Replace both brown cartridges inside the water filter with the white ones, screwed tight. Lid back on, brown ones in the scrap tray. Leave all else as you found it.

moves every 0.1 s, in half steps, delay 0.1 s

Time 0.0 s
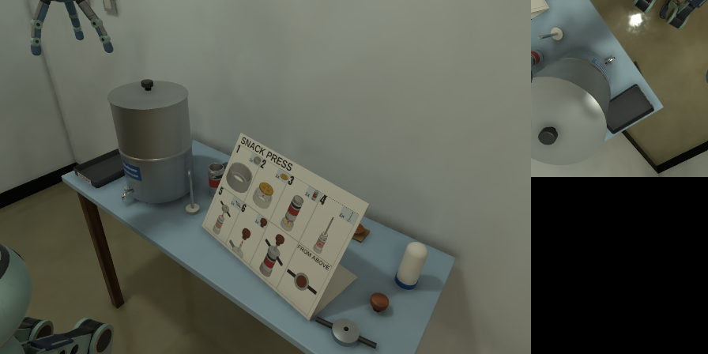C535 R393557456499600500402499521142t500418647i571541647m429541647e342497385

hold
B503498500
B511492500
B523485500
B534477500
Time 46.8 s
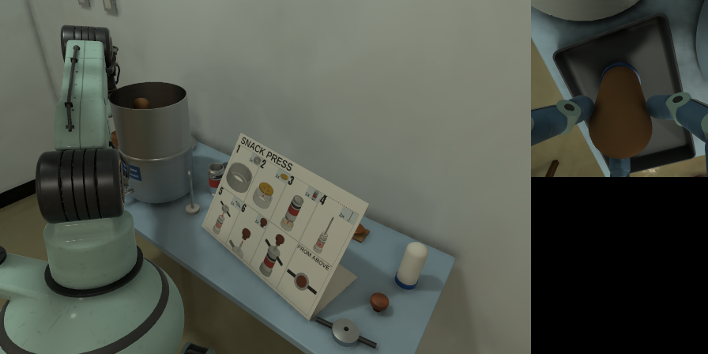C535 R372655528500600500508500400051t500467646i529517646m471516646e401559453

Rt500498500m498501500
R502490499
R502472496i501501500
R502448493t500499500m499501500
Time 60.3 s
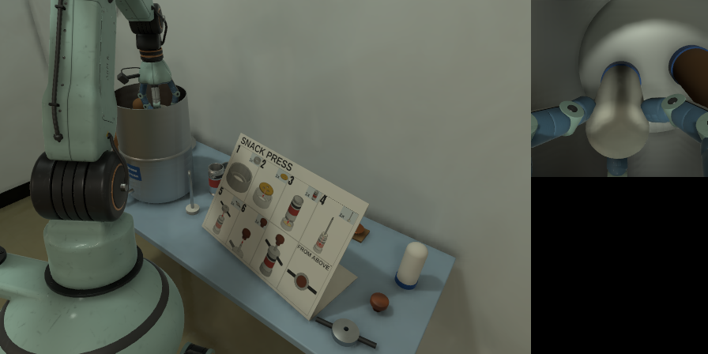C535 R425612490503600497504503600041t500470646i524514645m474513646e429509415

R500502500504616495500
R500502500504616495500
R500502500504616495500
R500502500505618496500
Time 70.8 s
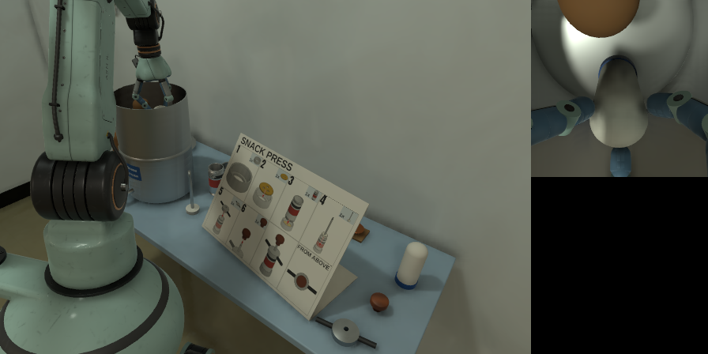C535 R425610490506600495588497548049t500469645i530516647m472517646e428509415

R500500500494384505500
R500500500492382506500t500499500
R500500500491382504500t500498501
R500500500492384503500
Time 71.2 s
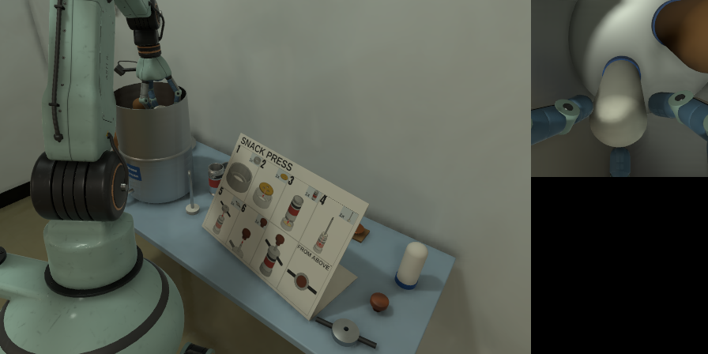C535 R425610490506600495518503598052t500467646i531517647m471518647e428509415

R500500500494384505500m499500500
R500500500492382506500t500499500
R500500500492384503500
R500500500492384503500
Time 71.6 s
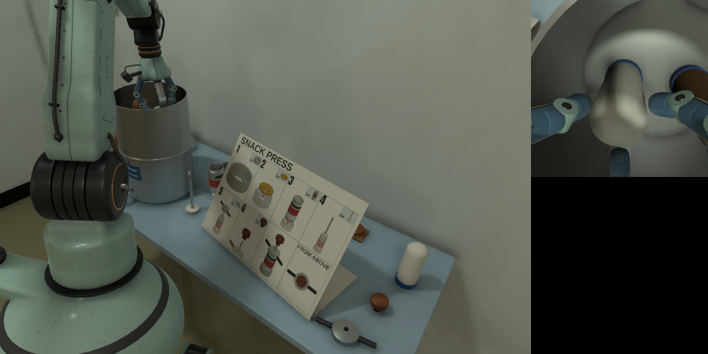C535 R425610490506600496436507576054t500465647i531517647m470518647e428509415

R500500500492384503500
R500500500494384505500
R500500500492384506500
R500500500492384503500
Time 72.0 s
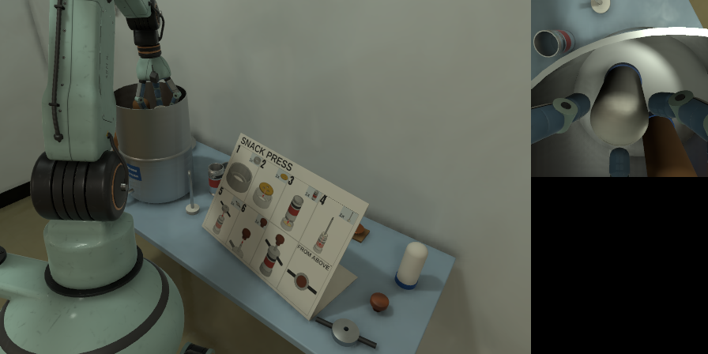C535 R425610490506600496400505499054t500465647i531517647m470518647e428509415

R500500500492384503500
R500500500492382503500
R500504500494384505500
R500508500494384505500
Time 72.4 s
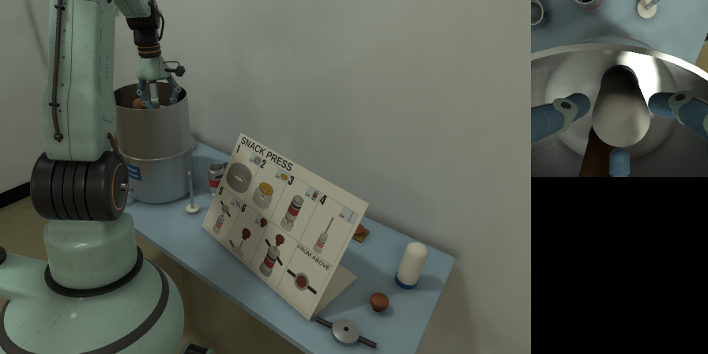C535 R425610490506600496437500422054t500465647i531517647m470518647e428509415

R500512500492396503500
R500514500494416502500t500506500i495498500m505497500
R500508500497452502500t500512500i489494500m510494500
R500502500t500506500i495497500m505497500
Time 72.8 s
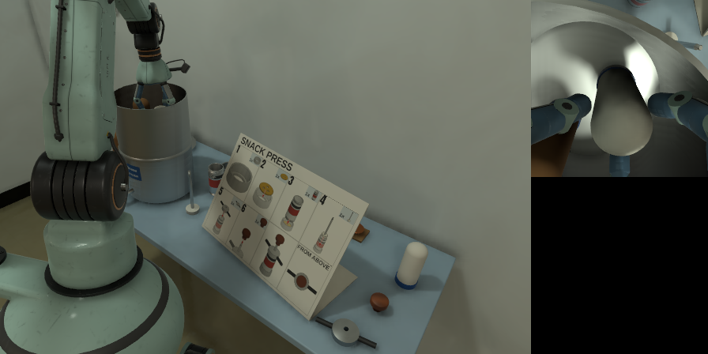C535 R425613490506600495493496400046t500470647i528516647m473516647e428510416

Rt500505498i491494497m509495497
Rt500516492i477487488m522488488
Rt500526486i466480477m534481478
R500500500500506500500t500527486i465480477m534481478
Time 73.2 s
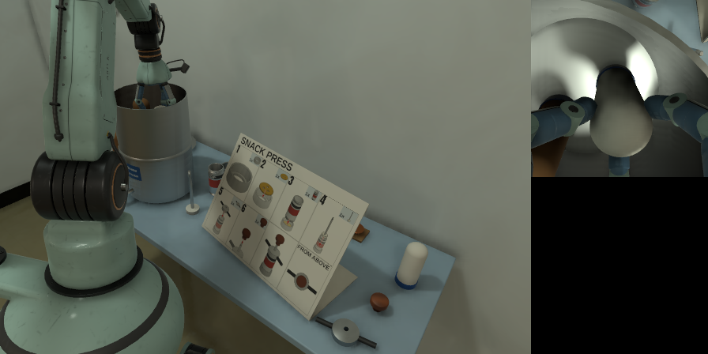C535 R425613490506600495493496400042t500472646i526515646m475514646e428510416

R500500500503534498500
R500498500505568496500t500525487m533482479
R500498500506592498500
R500500500508608497500
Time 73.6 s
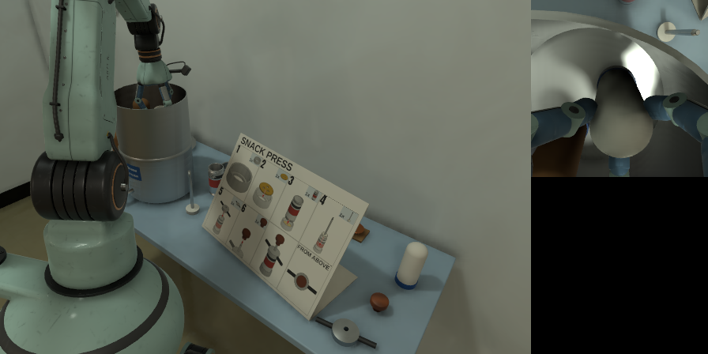C535 R425613490506600495451499413041t500472645i526514646m476514645e428510416

R500498500508616494500
R498498501508618494500
R498498501508618494500
R500498500508618494500t500527487i465483479m531483481
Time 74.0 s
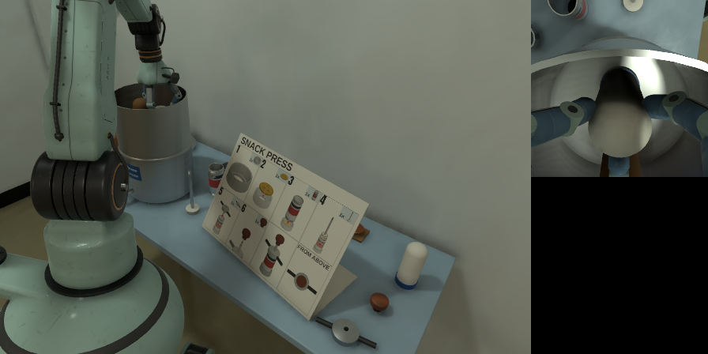C535 R425613490505600495402504482041t500471646i526513645m476513645e428510416

R498498501508616494500
R498498501510616493500
R500498500509616491500t500528486i467484481m532485481
R500498500508618494500
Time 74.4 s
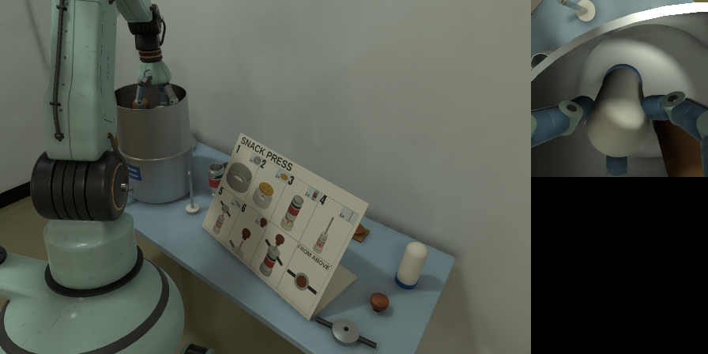C535 R425613490506600495423508564041t500470646i525513644m475512645e428510416

R500498500508618494500
R500498500510618493500
R498498501510616493500i469484483m534485480
R498498501507616492500
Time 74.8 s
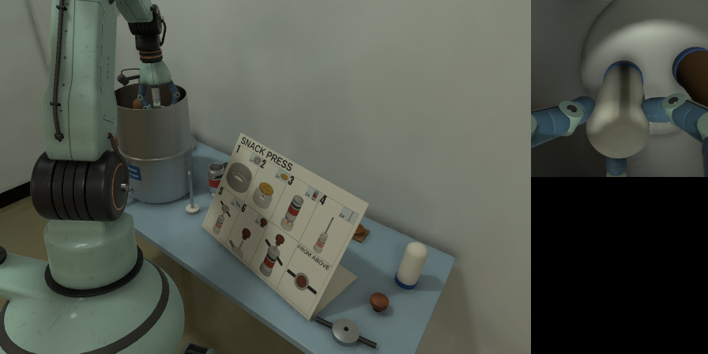C535 R425613490505600496501504600041t500470646i524514644m473512646e428510416

R498498501505618494500t500528486i471482483m536486478
R498498501507618492500
R500498503507618492500
R500498503505618494500
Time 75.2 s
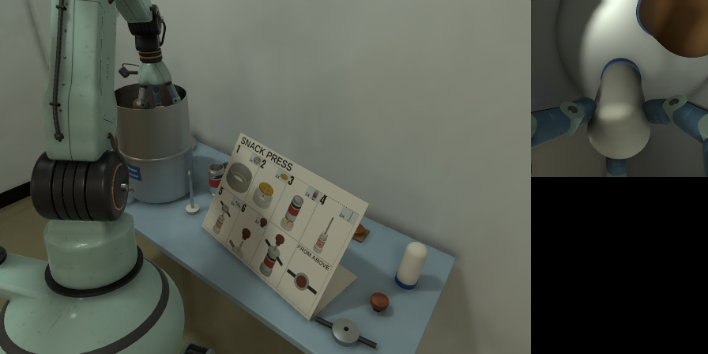C535 R425613490505600496578498563041t500472645i524515644m473513647e428510416

R500498503505618494500
R500498503505616494500i471479483m537484476
R500498503507616492500
R500500503507616492500
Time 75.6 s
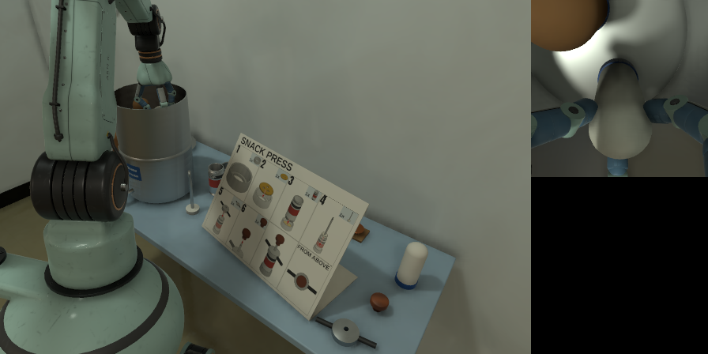C535 R425613490506600496598494481041t500472645i525515645m474514647e428510416

R500500503506618495500
R501500502506614495500t500525488i469478480
R501500502505604496500
R501500502505584496500
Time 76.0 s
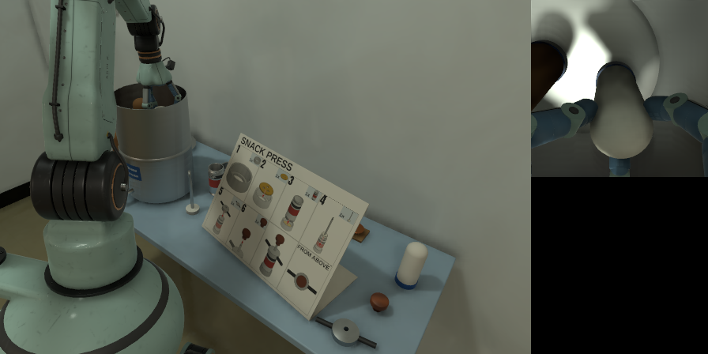C535 R425613490506600496551494414041t500473644i526515646m476515646e428510416

R501498502503548498500
R501498502499516498500i466480479m534482478
hold
hold
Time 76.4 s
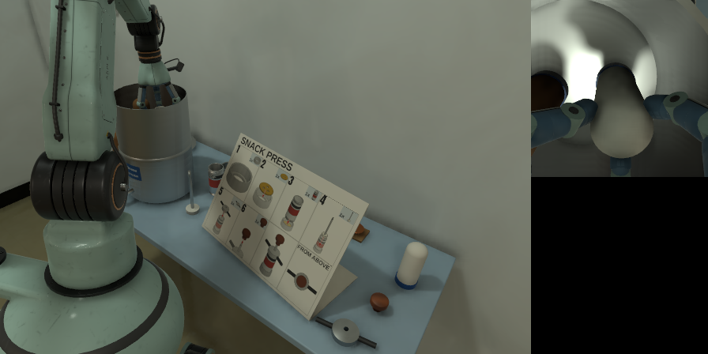C535 R425613490506600495531494405042t500472645i527515646m476515646e428510416

Rt500519492i473484486m527486485
Rt500507498i490494497m510495497
Rt500499500i501500500m499500500
Rt500497500i502501500m498501500
Ri502501500
hold
R500500500500494500500
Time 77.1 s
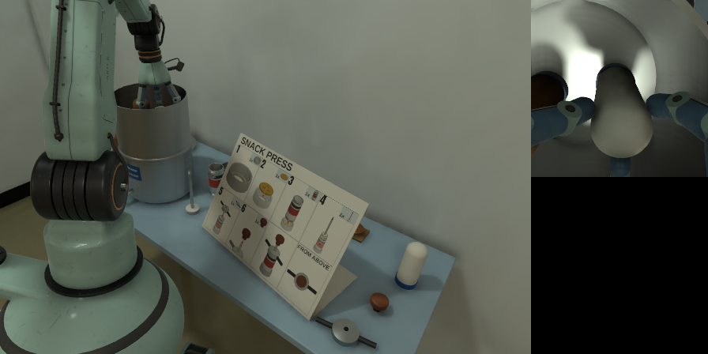C535 R425613490506600495531494405048t500469645i529516646m473517646e428510416

R500492500498468501500
R500486500497440502500
R500486500494416502500m501500499
R500492500492400503500
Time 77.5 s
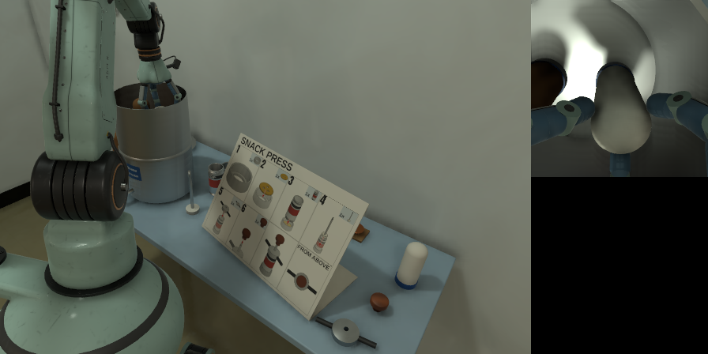C535 R425611490506600496559493419048t500469645i529516646m472517646e428509415

R500496500491394504500
R500498500491394504500
R500500500491392504500m498501501
R500502500494394505500t500498501i501501500m497501501
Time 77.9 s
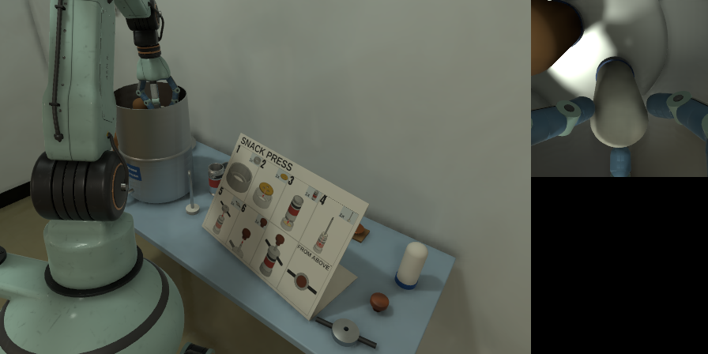C535 R425610490507600495599492486048t500469645i529516646m473517645e428509416

R500504500494392505500t500497501
R500506500492394506500
R500512500492408503500t500498501
R500514500494424502500t500504501i495497500m504497500
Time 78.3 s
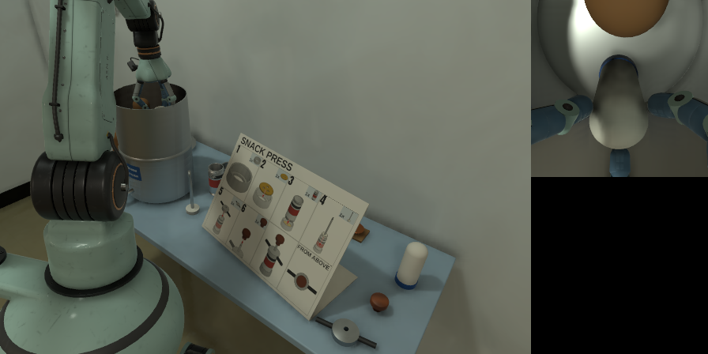C535 R425611490507600495580498560052t500467646i530517646m471517646e428510416

R500510500497456502500t500510501i490494500m510494500
Rt500503500i498499500m502499500
R500500500500498500500t500507497i490495496m511494496
Rt500518491i477487488m525486487
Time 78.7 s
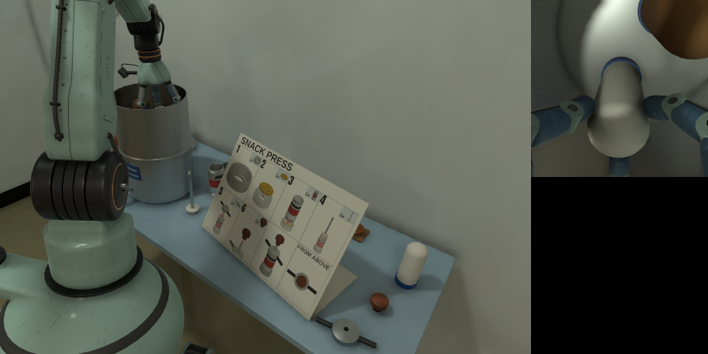C535 R425613490507600495561500579046t500469647i526515647m473516647e428510417

Rt500529486i466481478m536479477
R501500502500506500500
R501498502502532499500t500527487i468482480
R500498500506564498500m534480478
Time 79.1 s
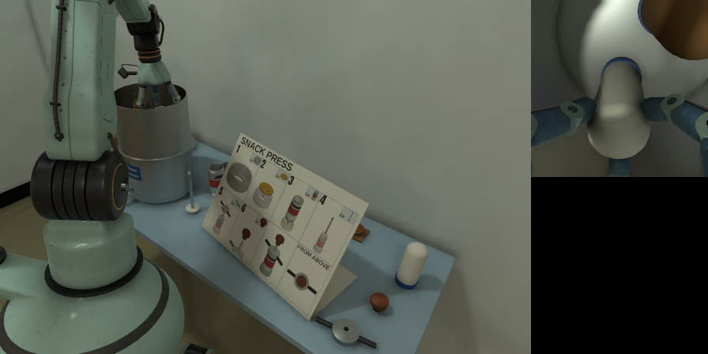C535 R425613490507600494564500577042t500471646i524513645m475515646e428510417

R498500501508590497500i468483480
R498500501508606494500
R500498503508612494500
R501498502508612494500
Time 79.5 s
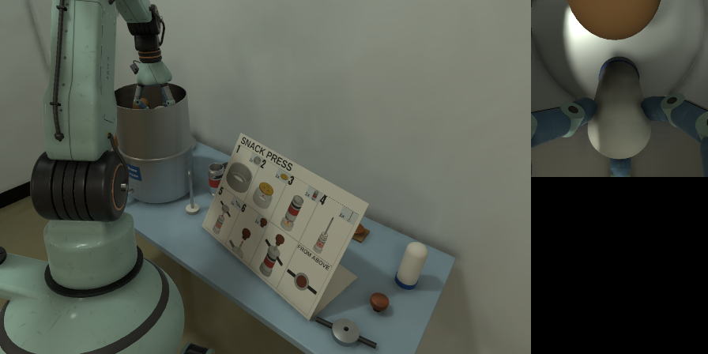C535 R425613490507600494598494518041t500472645i525514646m475516646e428510417

R500500500510612493500t500525488i467482479m533477478
R500500503510610493500
R500500503508600494500i463485478m529474479
R501498504506584495500i461488477m526471479
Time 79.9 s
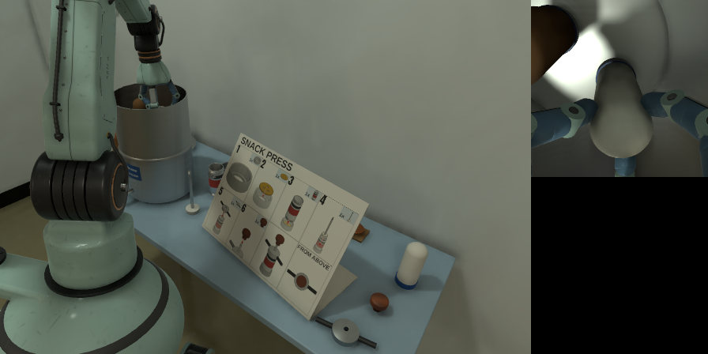C535 R425614490506600494580492440042t500473645i529508646m481522645e428510417

R501498502505550496500i459495478m522465480
Ri460500479m520461478
Ri461503481m519458479
Ri461505480m518457478
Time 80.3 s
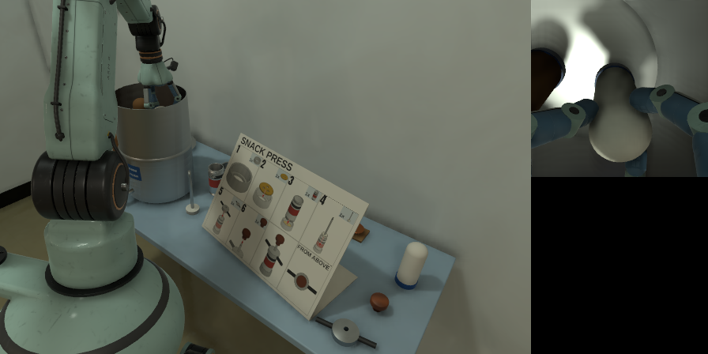C535 R425614491506600495559492420041t500473644i527502645m484527644e428510417

R496496498500508497500i461506481m517455478
R496496498502536496500t501525488i460507480m517454477
R496498498505562496500t501525488i460509481m516452477
R496496498503548498500t501525488i461511482
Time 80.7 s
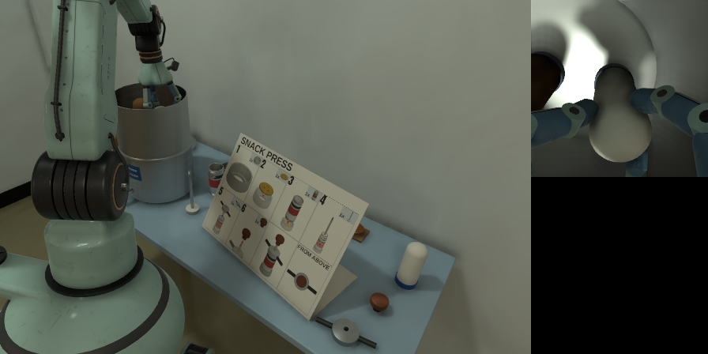C535 R426614491506600495546493411040t500474644i526501644m486529644e428510417

Rt501523488i461514482m512448477
Rt501522489
Rt501522489m511447478
Rt501517492i468507485m514456481
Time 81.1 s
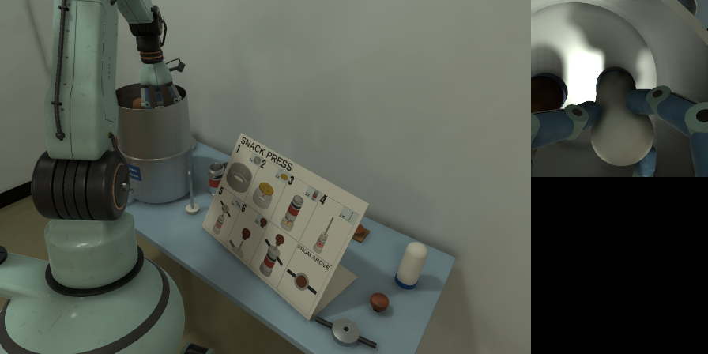C535 R426614491506600495534493406039t500476644i525500644m489532643e428510417

Rt500506498i488502497m510484494
Rt500499500i501501500m499501500
Rt500497500i503502500m497502500
Rt500496500i503504500m495503500
Rt500493501i505511501m488496502
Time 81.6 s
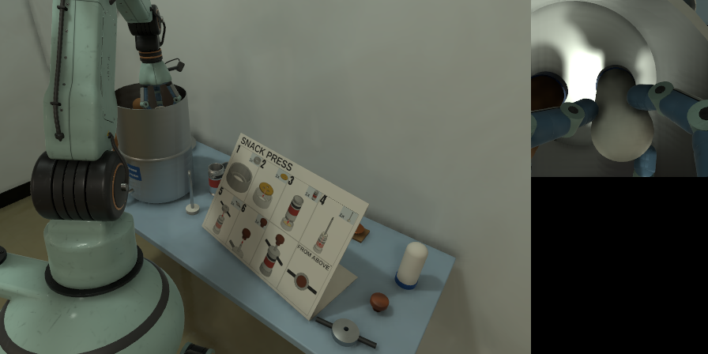C535 R425613491506600495532493406047t500471644i530500644m487534643e428510417

Rt500492502i503517502m487490503
Rt500496502i502517502m490491503
R499498498i499512501m493491502
R500482500i498504500m495493501
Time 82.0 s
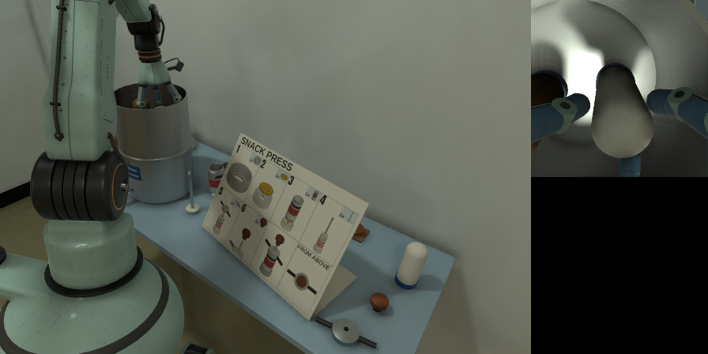C535 R425613490507600495532493406055t500465646i532518646m474524646e428510417

R498464501i498500500
R489450508502500503500t500499500m498496500
R471450518505500506500m498499500
R452466535507500510500
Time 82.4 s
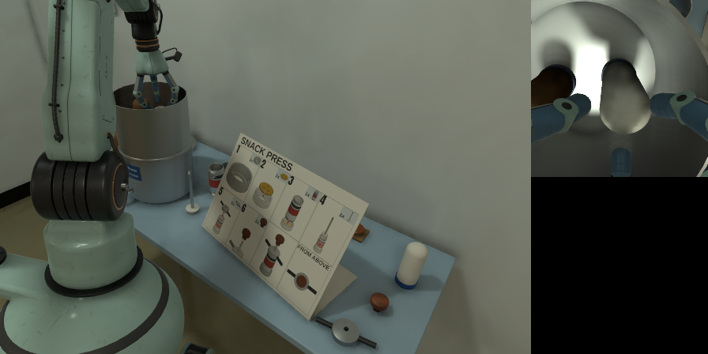C535 R422604493504600497532496405054t500465647i530518646m470518646e427509414

R438490548509500513500m499500500
R437508549509498513500
R445518540509498513500
R464530526507500510500
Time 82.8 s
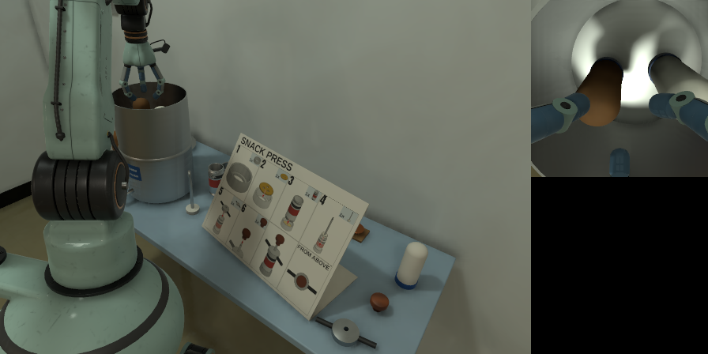C535 R409604502495600503533504406055t500465647i530518646m469518646e425512419

R482540513t500501500m501499500
R494544505
R498538501501500502500t500506500i496497500m505497500
R500520500t500512500i491494500m510494500
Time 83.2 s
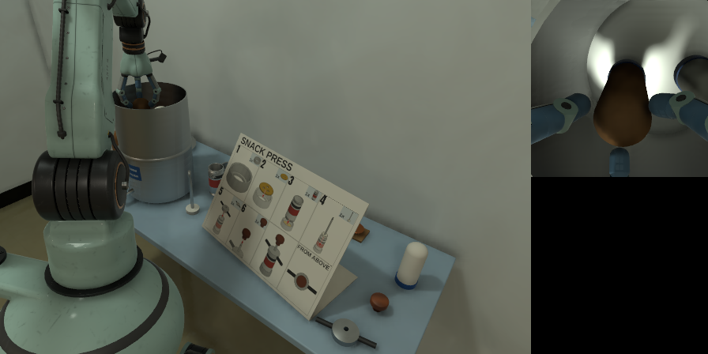C535 R406612504493600504533506406052t500466646i530517646m471517646e424514423

Ri491495500
Rt500501499i497499499m503499499
R500502500t500511494i483490492m516491492
Rt500522488i470483483m529484482
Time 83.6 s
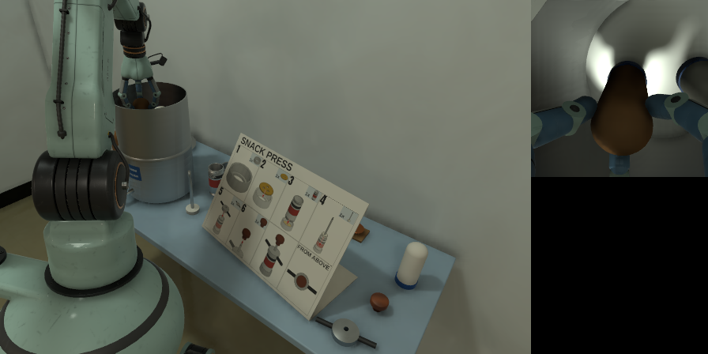C535 R406613504493600505533507406044t500471646i527516646m475515647e424514423

R500500500502494499500t500528486i465480478m534481478
R500500500503466498500
R500498500505434496500t500526487m533482479
R498498501506406495500i469478480m535485479
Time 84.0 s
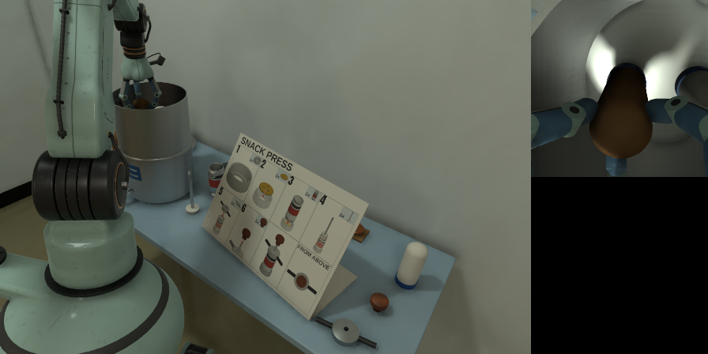C535 R407613504493600505555508417041t500472646i523517645m472511646e424514423

R497498500508390494500i472477481m537487479
R497498500507380492500
R498496501509380491500
R500496503509382491500i469478479m535486480
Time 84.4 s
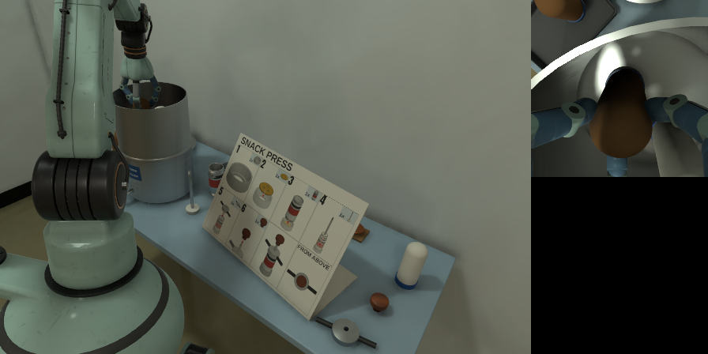C535 R406613504492600504599508486041t500472646i526516646m475513645e424514423

R500496503510382493500
R498496504510382493500
R499496506512382493500i467478477
R499496506511382495500
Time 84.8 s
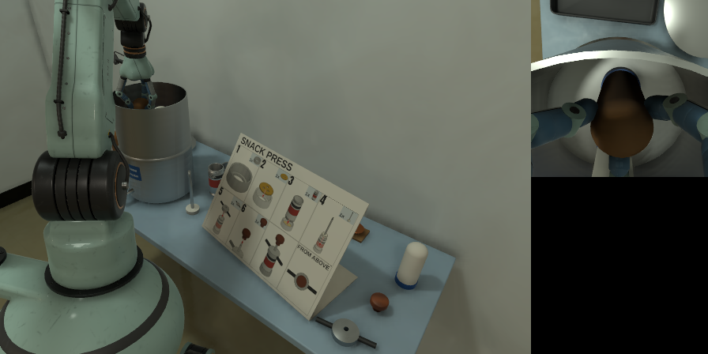C535 R406613503493600503573503568041t500473645i526515647m475514645e424514423

R498496507511384495500
R498496507511382495500
R496494505512382496500
R496494505512382496500
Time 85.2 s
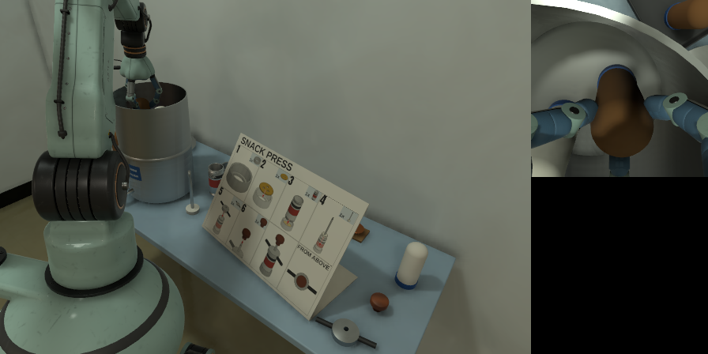C535 R407613503494600503495497600041t500473645i527515647m475514645e424515423

R495494506512382496500
R494494505512382496500
R495494504512382496500
R494494502510382497500t500524489i466478476
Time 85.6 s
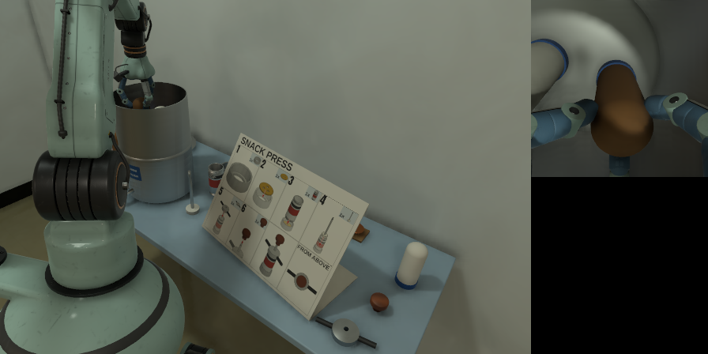C535 R407613504494600503420494559041t500473644i527515647m475514646e424514423

R494494502510382497500
R494494502510382497500
R493494500510382497500
R494494499510382497500
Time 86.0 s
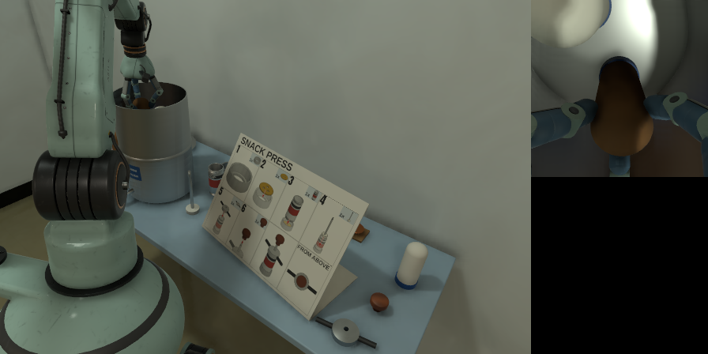C535 R407613504494600504403495475041t500472644i527514646m476514646e424515423

R496494498509384496500
R497494500509382496500
R497492500509384496500
R499492498508398497500
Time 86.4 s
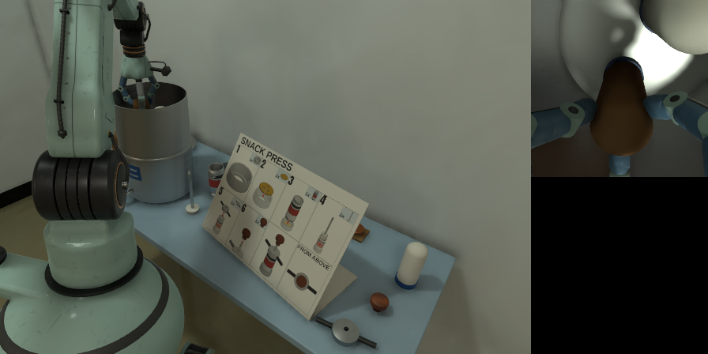C535 R406613504494600504456501410041t500472645i527514646m476514646e424514423

R499492498506416498500
R500492500506452501500
R500492500504482502500
hold
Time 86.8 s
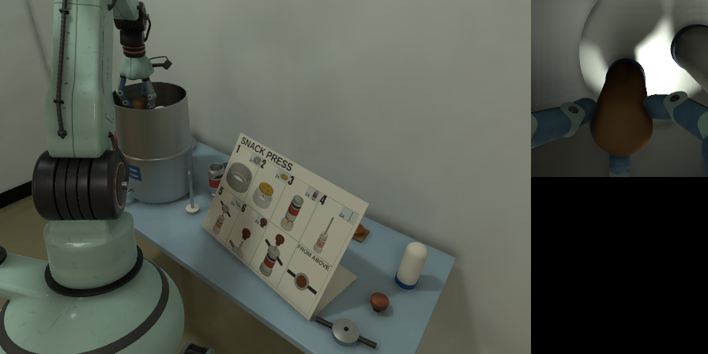C535 R406613504494600504495504400042t500472645i527514646m476514646e424514423

hold
Rt500520492i473484485m527488486
Rt500507498i490494497m510496497
Rt500499500i501500500m499500500
R500494500t500497500i502501500m497501500
Rt500497500i502501500
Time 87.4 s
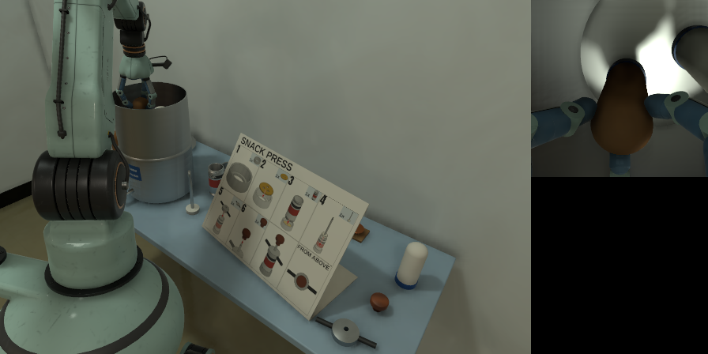C535 R406612504493600505495504400045t500471646i529515646m475515647e424514422

hold
hold
hold
R500500500500506500500
R500492500497534500500
